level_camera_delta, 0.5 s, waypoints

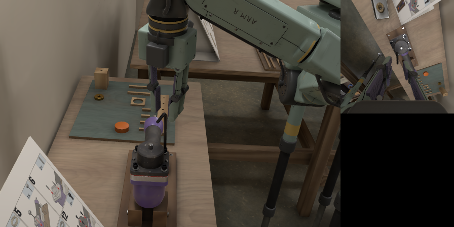R 16 379 649, 3 100 6, -90 0 43, 28. Camera 666, 3 52 85, 100 -6 0

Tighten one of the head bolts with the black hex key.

R498528497505498498500
